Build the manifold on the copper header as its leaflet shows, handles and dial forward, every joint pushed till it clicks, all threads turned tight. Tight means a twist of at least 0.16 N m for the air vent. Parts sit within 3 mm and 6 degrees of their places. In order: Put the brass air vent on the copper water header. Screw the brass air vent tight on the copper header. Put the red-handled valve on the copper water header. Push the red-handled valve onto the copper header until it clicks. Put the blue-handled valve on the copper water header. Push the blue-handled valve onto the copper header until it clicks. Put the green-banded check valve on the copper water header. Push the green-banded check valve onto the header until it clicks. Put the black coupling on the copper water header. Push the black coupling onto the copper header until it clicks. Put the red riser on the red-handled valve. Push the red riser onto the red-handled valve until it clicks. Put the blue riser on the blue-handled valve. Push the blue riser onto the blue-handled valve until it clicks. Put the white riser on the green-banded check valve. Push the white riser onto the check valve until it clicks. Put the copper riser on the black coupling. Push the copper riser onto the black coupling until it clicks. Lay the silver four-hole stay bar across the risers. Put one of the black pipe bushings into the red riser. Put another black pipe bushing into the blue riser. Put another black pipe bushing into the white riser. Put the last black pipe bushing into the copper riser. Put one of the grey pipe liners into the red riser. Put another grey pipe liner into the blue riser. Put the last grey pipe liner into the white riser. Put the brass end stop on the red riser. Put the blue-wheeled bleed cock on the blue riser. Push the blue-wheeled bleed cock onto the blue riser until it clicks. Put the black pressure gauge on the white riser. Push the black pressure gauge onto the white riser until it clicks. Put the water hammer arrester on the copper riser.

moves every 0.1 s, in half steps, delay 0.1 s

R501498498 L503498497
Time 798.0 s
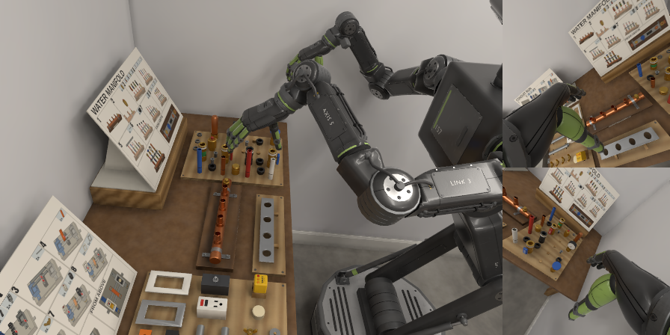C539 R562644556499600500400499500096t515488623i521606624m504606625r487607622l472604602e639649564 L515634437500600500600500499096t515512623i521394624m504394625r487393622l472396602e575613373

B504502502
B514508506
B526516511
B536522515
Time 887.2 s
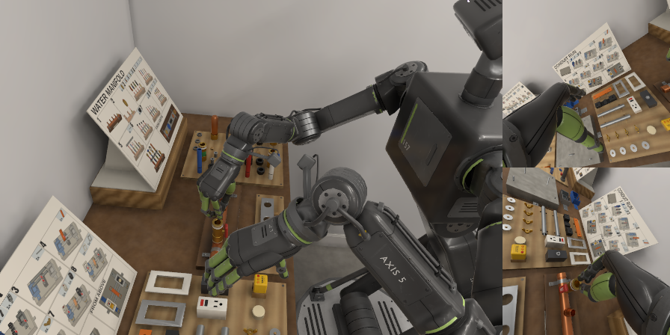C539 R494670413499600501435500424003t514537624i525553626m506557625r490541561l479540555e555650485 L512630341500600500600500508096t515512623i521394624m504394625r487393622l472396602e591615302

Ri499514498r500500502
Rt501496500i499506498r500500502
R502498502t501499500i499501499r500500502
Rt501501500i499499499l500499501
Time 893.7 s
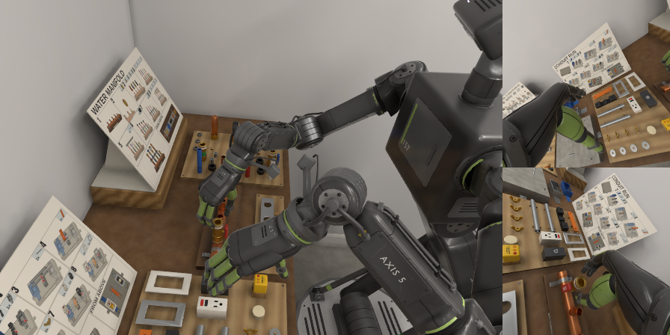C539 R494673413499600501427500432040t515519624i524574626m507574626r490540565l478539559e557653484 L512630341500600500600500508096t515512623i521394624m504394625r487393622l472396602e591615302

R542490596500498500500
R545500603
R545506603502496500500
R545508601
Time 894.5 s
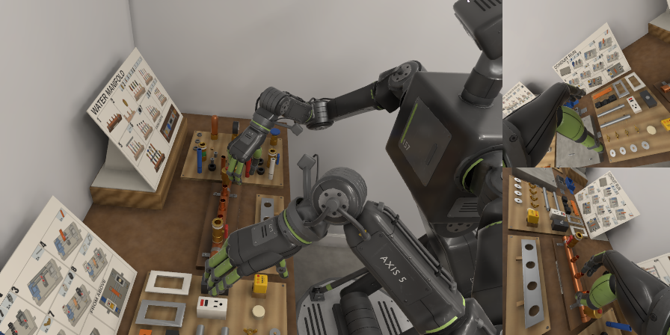C539 R511670453498600501429499429040t515519624i524574626m507574626r490540566l478539559e574657519 L512630341500600500600500508096t515512623i521394624m504394625r487393622l472396602e591615302

R545508601502498500500
R545506601502496500500
R544508599500496498500
R545508601
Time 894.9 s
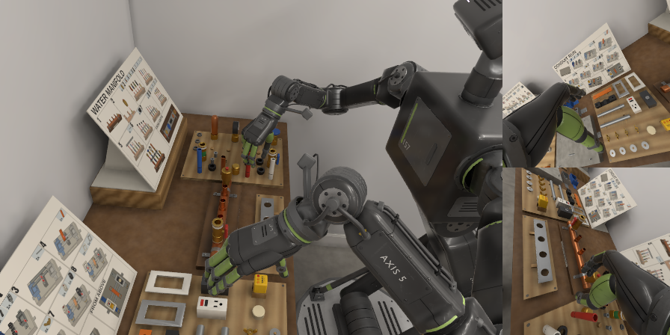C539 R520672472498600501431499428040t515519624i524574626m507574626r490540566l478539559e591652537 L512630341500600500600500508096t515512623i521394624m504394625r487393622l472396602e591615302

R545508601500498498500
R546506597
R542514587502498500500e577462529
R533528573502496500500
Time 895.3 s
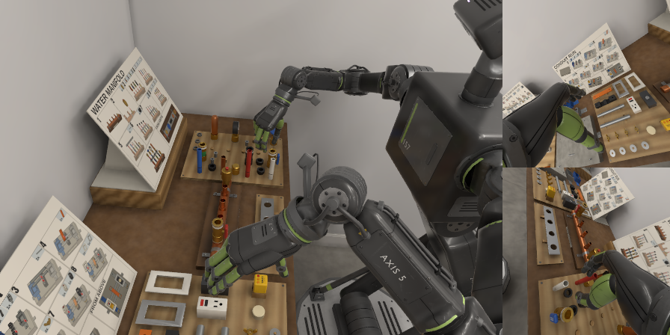C539 R530674497498600501432499427040t515519624i524574626m507574626r490540566l478539559e611640551 L512630341500600500600500508096t515512623i521394624m504394625r487393622l472396602e591615302

R522536549
R513534522
R505524505
R502510500
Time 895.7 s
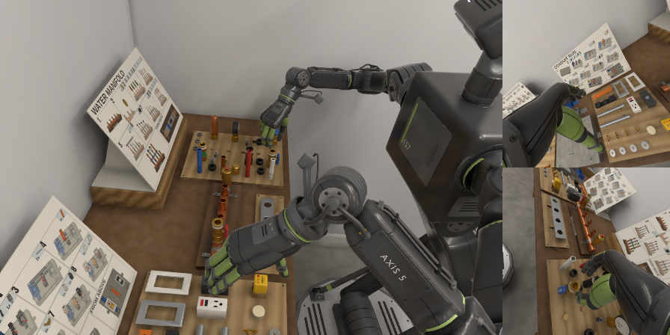C539 R535681508498600501434499425040t515519624i524574626m507574626r490540566l478539559e621641552 L512630341500600500600500508096t515512623i521394624m504394625r487393622l472396602e591615302

hold
hold
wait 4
R502498498
hold
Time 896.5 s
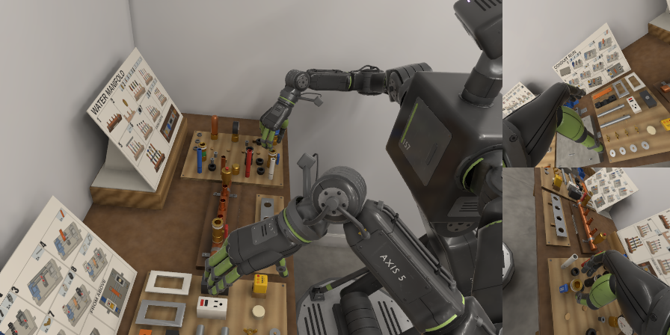C539 R535682508498600501433500425040t515519624i524574626m507574626r490540566l478539559e621641551 L512630341500600500600500508096t515512623i521394624m504394625r487393622l472396602e591615302

hold
R502498500
hold
R502500500
R502510500500502500500
R502520502
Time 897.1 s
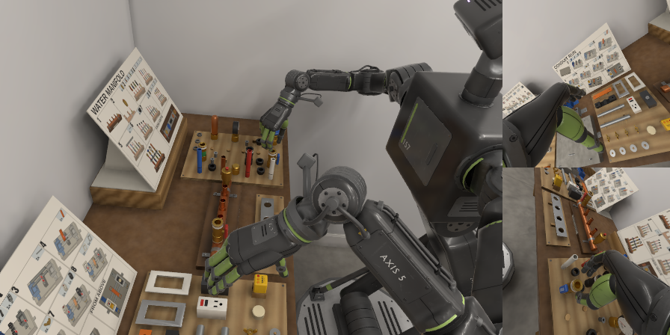C539 R535683508498600502433500425040t515519624i524574626m507574626r490540566l478539559e621641551 L512630341500600500600500508096t515512623i521394624m504394625r487393622l472396602e591615302

R504532501498502498500
R504538499
R502534500
R502526500
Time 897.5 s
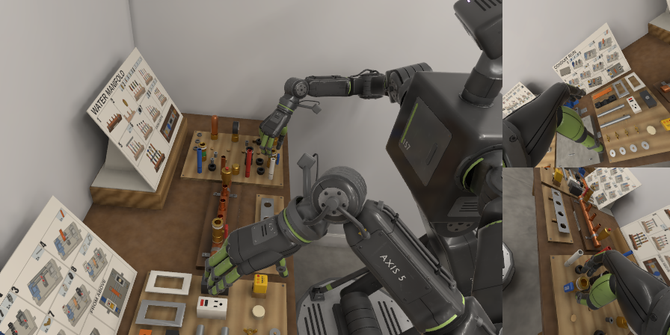C539 R536689508499600501432500426040t515519624i524574626m507574626r490540566l478539559e622644550 L512630341500600500600500508096t515512623i521394624m504394625r487393622l472396602e591615302

R502512500
hold
R502500500
Rt500505500i500494500m500494500
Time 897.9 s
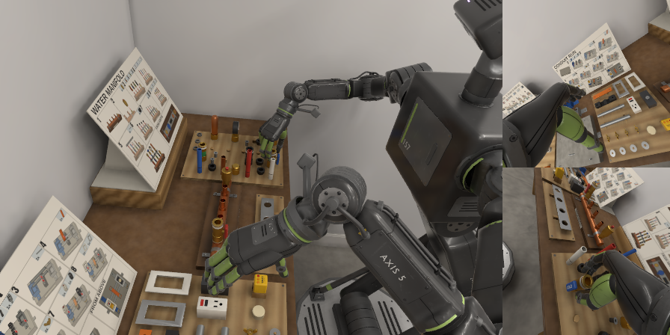C539 R536693508499600501432500426040t515519624i524574626m507574626r490540566l478539559e622645549 L512630341500600500600500508096t515512623i521394624m504394625r487393622l472396602e591615302

hold
Rt500505500i500494500m500494500
Rt500504500i500494500m500494500
Rt500504500i500494500m500494500
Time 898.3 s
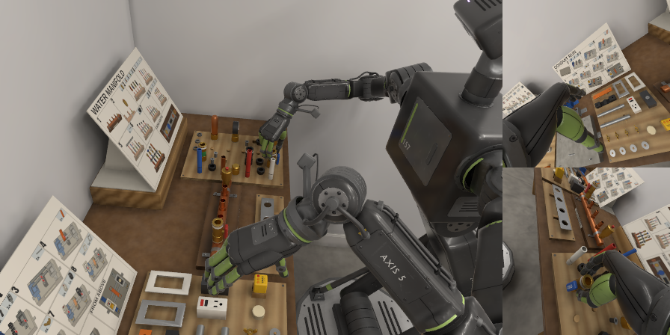C539 R536693508499600501432500426028t515525624i524567626m507567626r490540566l478539559e622646549 L512630341500600500600500508096t515512623i521394624m504394625r487393622l472396602e591615302

Rt500504500i500494500m500499500
Rt499500500i500493499m500500499
Rt500506498i499496498m499495498
Rt501512497i499495498m499492498r500500497l501501498
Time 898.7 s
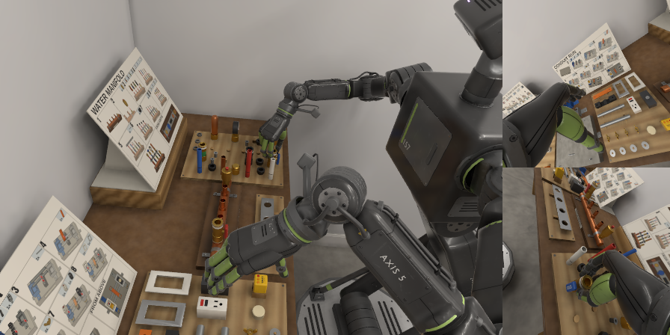C539 R536693508499600501432500426023t515525625i524561626m507565625r490540566l478539559e622646549 L512630341500600500600500508096t515512623i521394624m504394625r487393622l472396602e591615302

Rt502510498i499498499m500495499
Rt501511498i499496499r500500497l501501497
Rt501512497i499495498m500495498r500500497
Ri499494498m500494498r500500497l500500498
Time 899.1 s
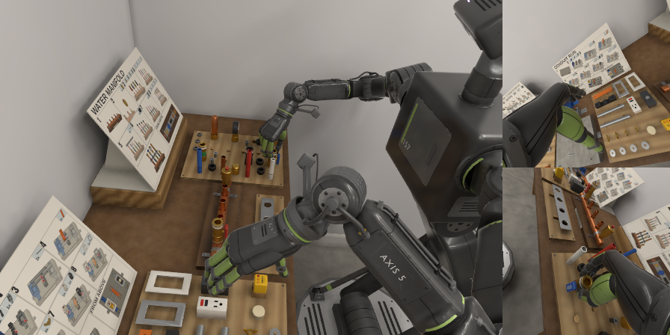C539 R536693508499600501432500426021t515527624i524562626m506563626r490540562l479540556e622646549 L512630341500600500600500508096t515512623i521394624m504394625r487393622l472396602e591615302

Rt501512497r500500497l500500498
Rm500494497r500500497l500500498
R502496500l500501498
R502488500r500501498l500501498
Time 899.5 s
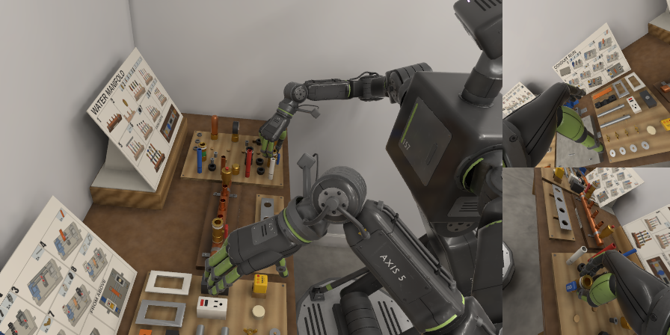C539 R536693508499600501432500426021t515527624i524562625m506563625r490540559l479540554e622646549 L512630341500600500600500508096t515512623i521394624m504394625r487393622l472396602e591615302

R502478500
R502472500
R502466500r499501499l500501499
R500456498t501514496i499493498m499493497
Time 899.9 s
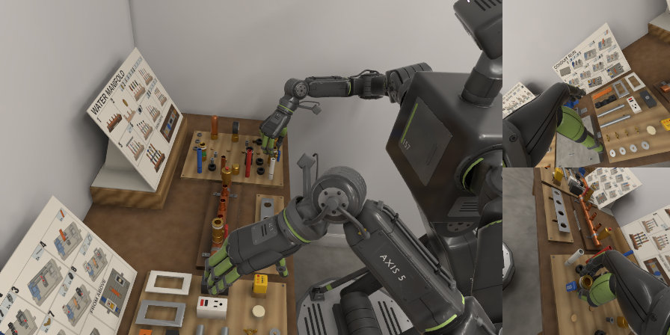C539 R536689508499600501432500426021t515527624i524562625m506563625r490541557l479541552e622644550 L512630341500600500600500508096t515512623i521394624m504394625r487393622l472396602e591615302

R499444494t501515496i499492498m499492497
R493426483t502517495r500501499
R485420468i498491497
R475430448m500492497r500501499
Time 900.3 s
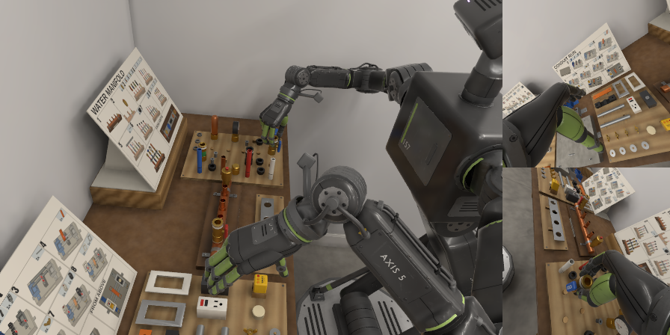C539 R534676505499600501432500426020t515528624i524562626m506563625r490542556l478542551e619640552 L512630342500600500600500508096t515512623i521394624m504394625r487393622l472396602e591615302

R470448435e428488496
R465466426500502500500e419528473
R458480413e409554451
R452488406500500502500e404556440
